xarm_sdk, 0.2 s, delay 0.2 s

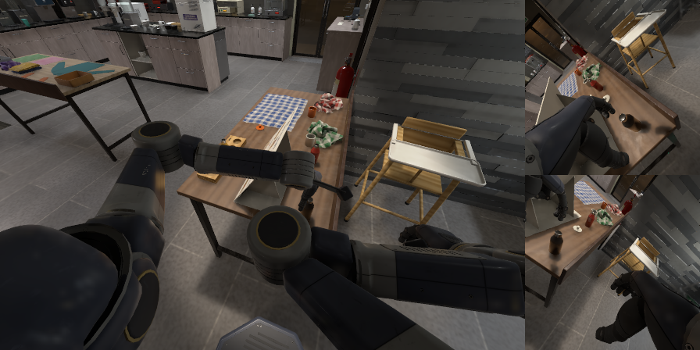R 386 -234 1014, 0 0 -100, 100 0 0, 75, tips 15 2 125, 21 91 125, 4 92 125, -12 93 122, -28 93 108. L 499 22 987, 0 1 -100, -98 20 0, 75, tips 15 -2 125, 24 -92 126, 6 -91 125, -10 -41 66, -22 -39 59. Base. Head 20 46. Camera 109 29 1464, 65 24 -72, 34 -94 0
right.set_servo_cartesian([385.7, -234.0, 1013.9, -179.8, 0.1, 90.0])
right.set_gripper_position(662)
right.move_thumb(15.2, 1.8, 124.8)
right.move_index(21.3, 91.4, 125.4)
right.move_middle(4.0, 91.7, 125.3)
right.move_ring(-12.5, 92.7, 121.8)
right.move_little(-28.0, 93.3, 107.8)
left.set_servo_cartesian([498.8, 21.7, 987.0, 179.8, 0.6, -101.6])
left.set_gripper_position(661)
left.move_thumb(15.2, -1.9, 124.6)
left.move_index(23.9, -91.7, 125.7)
left.move_middle(6.4, -91.5, 125.1)
left.move_ring(-9.7, -40.7, 65.8)
left.move_little(-21.6, -39.0, 59.5)
base.move(0.0, 0.0, 0.0)
head.move(20.1, 45.9)

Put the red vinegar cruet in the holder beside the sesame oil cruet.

right.set_servo_cartesian([391.1, -239.3, 987.2, -179.9, 0.2, 90.0])
right.move_thumb(15.1, 0.9, 124.0)
right.move_index(21.3, 91.3, 125.4)
right.move_middle(4.0, 91.5, 125.3)
right.move_ring(-12.5, 93.3, 121.7)
right.move_little(-27.9, 93.9, 107.4)
left.set_servo_cartesian([550.3, 8.2, 955.1, 180.2, 0.4, -103.8])
left.set_gripper_position(665)
left.move_thumb(15.1, -2.1, 124.6)
left.move_index(23.9, -91.9, 125.6)
left.move_middle(6.3, -91.6, 125.1)
left.move_ring(-9.8, -40.7, 65.9)
left.move_little(-21.0, -39.2, 58.8)
base.move(0.0, 0.3, 0.0)
